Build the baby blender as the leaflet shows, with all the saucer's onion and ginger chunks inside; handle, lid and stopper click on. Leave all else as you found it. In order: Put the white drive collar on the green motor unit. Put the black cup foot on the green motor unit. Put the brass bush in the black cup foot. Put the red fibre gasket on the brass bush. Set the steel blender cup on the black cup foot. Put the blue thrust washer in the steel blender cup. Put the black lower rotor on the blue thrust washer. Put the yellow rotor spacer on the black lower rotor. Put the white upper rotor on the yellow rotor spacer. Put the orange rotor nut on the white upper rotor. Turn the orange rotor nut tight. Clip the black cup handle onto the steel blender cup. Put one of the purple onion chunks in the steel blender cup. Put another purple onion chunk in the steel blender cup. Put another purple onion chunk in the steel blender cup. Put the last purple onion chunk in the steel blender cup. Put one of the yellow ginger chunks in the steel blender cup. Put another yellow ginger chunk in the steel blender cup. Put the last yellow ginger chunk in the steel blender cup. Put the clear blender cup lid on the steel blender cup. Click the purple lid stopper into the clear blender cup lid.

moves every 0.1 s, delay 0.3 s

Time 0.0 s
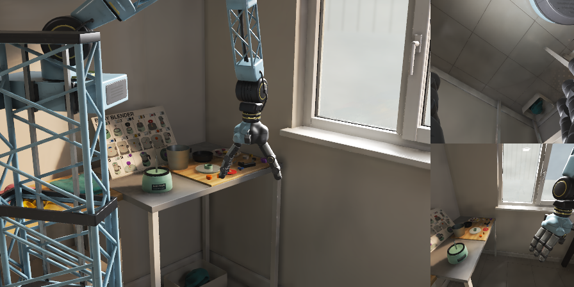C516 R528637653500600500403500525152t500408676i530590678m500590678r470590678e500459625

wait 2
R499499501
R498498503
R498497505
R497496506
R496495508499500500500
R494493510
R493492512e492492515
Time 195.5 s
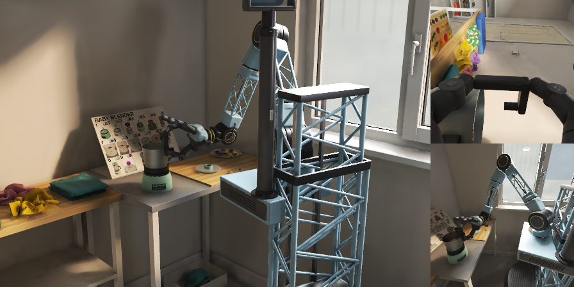C516 R448643752415499448501400500068t500452676i530595676m500544678r470597676e553538776

R498513503
R498509503
R499506502
R500503501
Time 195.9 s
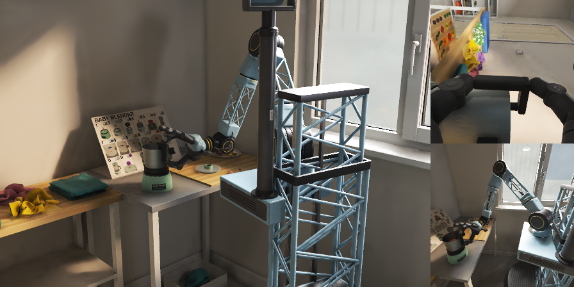C516 R447651753415499448501400500068t500452676i530595676m500544678r470597676e550545781

hold
hold
Rt500503500m500495499
Rt500499500m500499500
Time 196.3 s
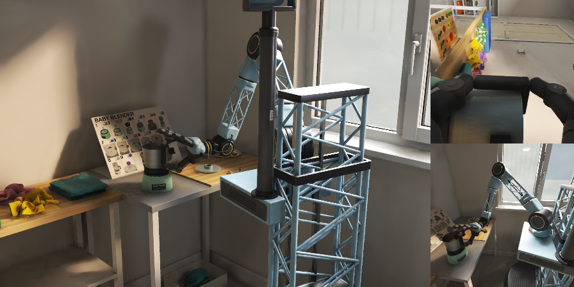C516 R447653754415499448501400500068t500453676i530595676m500544678r470597676e550546783

Rm500501500
Rt500499500
Rt500499500m500501500
Rt500498500m500501500
Rt500495500i500502499m500505500r500502499
Rt500495500i500514493m500506500r500514492
Ri500520489m500504500r500520487
Rt500498500i500517490r500520486
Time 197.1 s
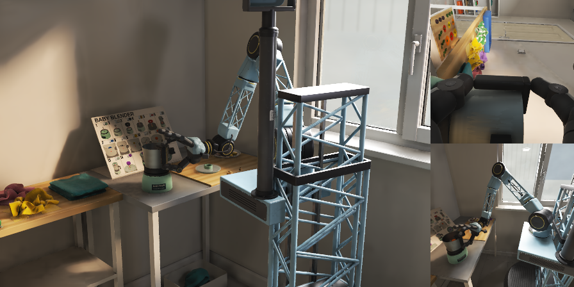C516 R447653754415499448501400500074t500450676i530595676m500547678r470597676e550546783

Ri500515489r500514490
Ri500512491r500509493
Ri500509493r500505496
Ri500505496r500502498
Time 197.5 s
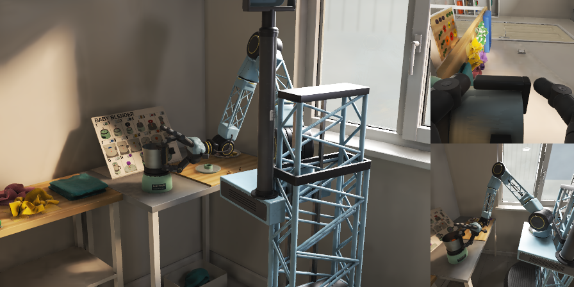C516 R447653754415499448501400500081t500446676i530613666m500551678r470617663e550546783

Rr500503497
R503500501t500503500m500497500
R509500503t500507500i500502498m500493500
R518500505t500510500m500490500
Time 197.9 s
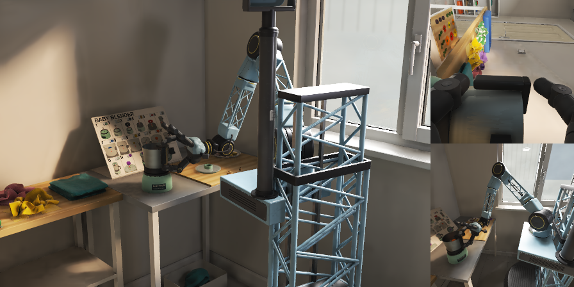C516 R447653754415499448501400500082t500446676i530623659m500551678r470622660e550546783

R525499507t500512500m500488500
R524496507502501497500t500512500m500488500
R516491505505502491500t500512500m500488500e518470476
R507488501508503486500t500512500m500488500e519460464
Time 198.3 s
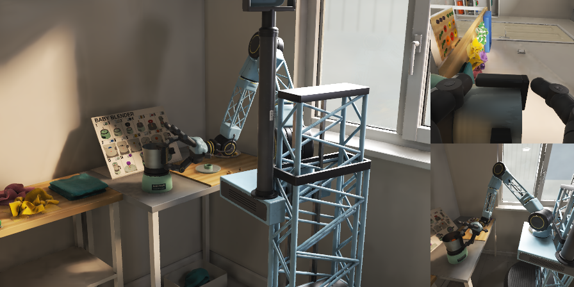C516 R453653756414499448501400500064t500454676i530622659m500542678r470621660e554545782

R503487500508504485500t500511500m500495500e516458457
R501487500508504485500t500505500m500495500e511460454
R500486499508504485500m500499500e509462451
R500486499508504485500t500502499i500501499m500494498r500502498e504464449
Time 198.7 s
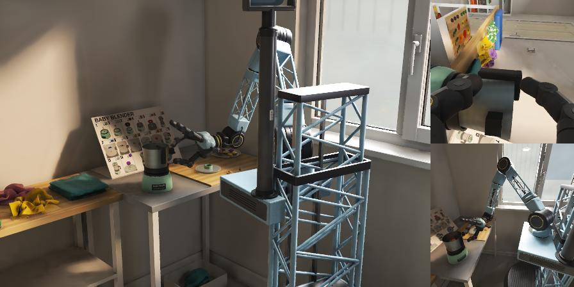C516 R458649758414519453484402491038t500467676i530622659m500529678r470621660e561531769

R499487500508504484500t500503500i500503498m500498500r500503497e499467445
R498487499508504483500t500503499i500502498m500496499r500503497e495469442
R498486499508504482500t500504499i500498501m500496499r500499500e495473442
R498486499508504482500t500499500i500502498m500501500r500504496e497477445
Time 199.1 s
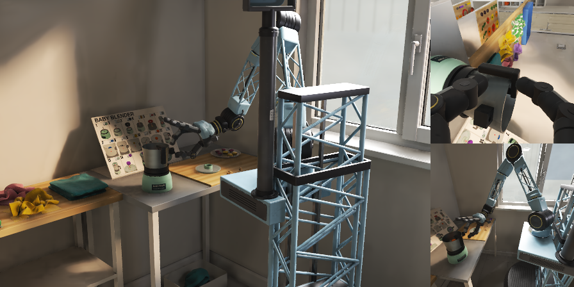C516 R458644757417540460464408483032t500470676i530622660m500526677r470621661e563516748

R498486500508504482500t500500501m500502501r500503497e495481448
R497488499507504482500r500507493e492486453
R495490499506504483500
R494493500506504483500
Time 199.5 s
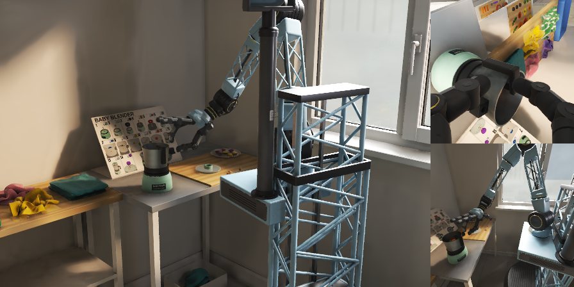C516 R457639757431567472438426476029t500472675i530623658m500525677r470618663e561506724

R495493500506504483500
R494493500505504483500
R494493500504508486500
R496495500503515491500
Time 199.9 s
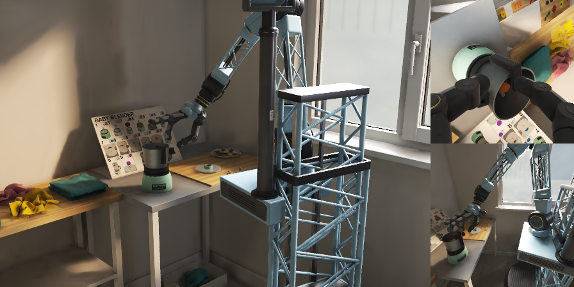C516 R455636757449584483420446474030t500472676i530625657m500526678r470619662e557503711

R497497499502521495500
R497498499501523497500
R497499500500523497500
R497499499500522497500
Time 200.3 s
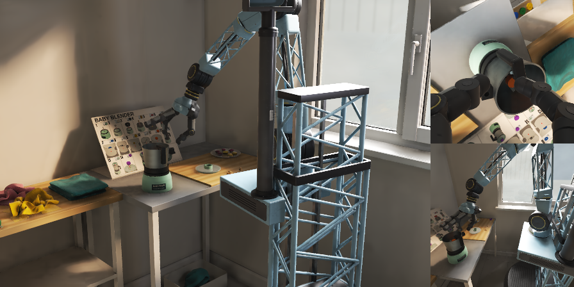C516 R454634757460591493410459485030t500472676i530625657m500526678r470619662e555502704

R496498499500521497500
R496498499499520497500
R497499499499520497500
R497500500499521497500
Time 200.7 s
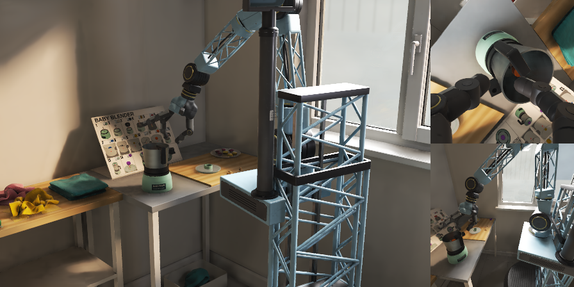C516 R452633757465593507409464519030t500472676i530625657m500526678r470619662e555501700

R496499500499521498500
R496499499499521498500
R496499500499522498500
R495500500499523497500
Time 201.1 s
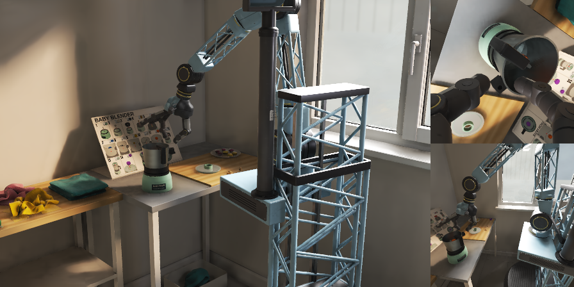C516 R451633757471595514416468543030t500472676i530625657m500526678r470619662e553501700

R495500500498525497500
R494499500497527498500
R494500500497528498500
R493500501497531498500
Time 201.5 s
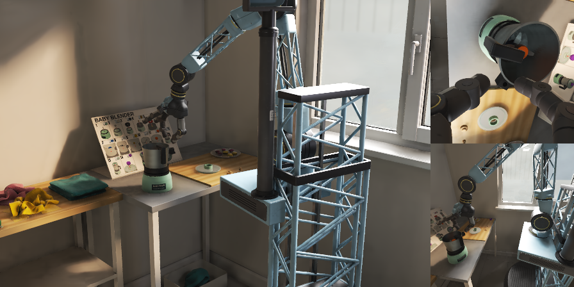C516 R449633757480596520433471569030t500472676i530625657m500526678r470619662e549502702

R492501501496534498500
R492501501495537499500
R491501501494541499500
R490501501494544500500
